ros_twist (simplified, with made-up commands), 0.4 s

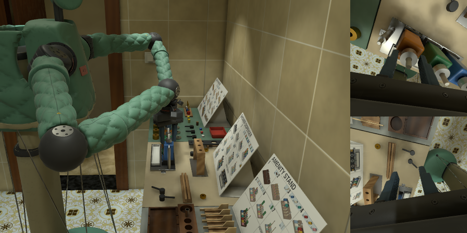R 541 -323 311, 0 0 -100, -90 -43 0, 41. L 551 188 155, 0 1 -100, 27 -96 -1, 41. Base. Camera 516 -1446 835, 4 93 -35, 100 -4 1

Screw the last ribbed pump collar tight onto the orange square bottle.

right_twist: {linear: {x: 0.000, y: 0.000, z: 0.000}, angular: {x: 0.00, y: 0.00, z: 0.00}}
right_gripper: {position: 0.041}
left_twist: {linear: {x: -0.001, y: 0.001, z: 0.000}, angular: {x: 0.00, y: -0.02, z: 2.11}}
left_gripper: {position: 0.041}
cmd_vel: {linear: {x: 0.000, y: 0.000}, angular: {z: 0.000}}
